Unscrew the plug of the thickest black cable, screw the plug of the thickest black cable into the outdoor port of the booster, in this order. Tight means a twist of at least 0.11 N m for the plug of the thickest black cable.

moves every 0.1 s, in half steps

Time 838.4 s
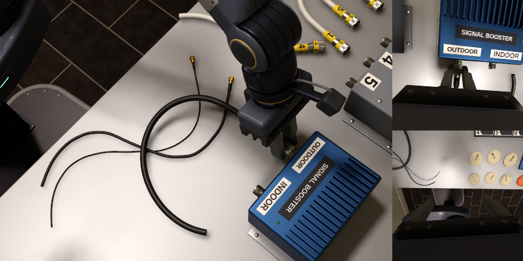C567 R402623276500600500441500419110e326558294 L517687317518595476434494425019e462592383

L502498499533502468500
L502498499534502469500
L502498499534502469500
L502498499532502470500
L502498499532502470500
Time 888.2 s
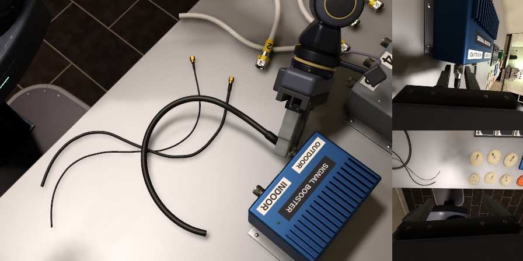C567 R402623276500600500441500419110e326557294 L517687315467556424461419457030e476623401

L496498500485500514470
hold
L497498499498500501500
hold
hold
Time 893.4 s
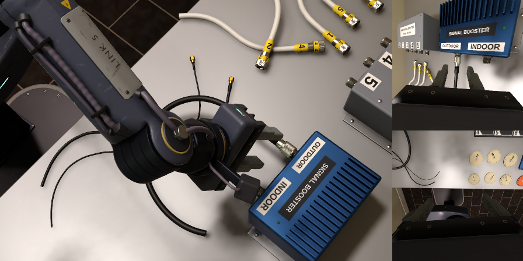C567 R402623275500600500441500419110e326558294 L509674313557578524446558439044e432584347

L476434501478500522540
L480436505479500520533
L487444509481500516537
L491462509487500513500
L496480506493500508500
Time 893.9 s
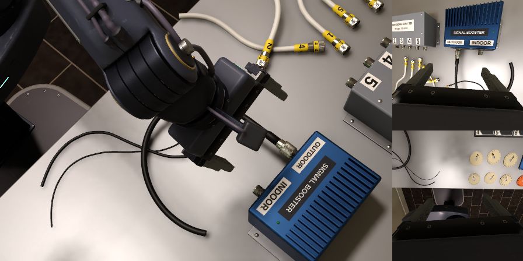C567 R402623276500600500441500419110e326558294 L505659314543590509438537431110e434573364

L499490503
hold
L498498501
hold
hold
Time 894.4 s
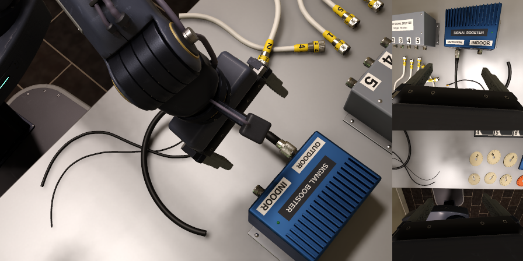C567 R402623275500600500441500419110e326558294 L505658314542590508437535431110e435573365

hold
hold
hold
hold
hold
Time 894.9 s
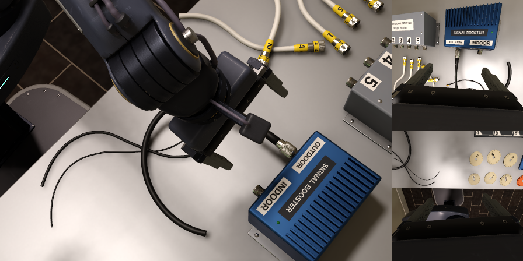C567 R402623276500600500441500419110e326558294 L505658314542590508437535431110e435573365

done
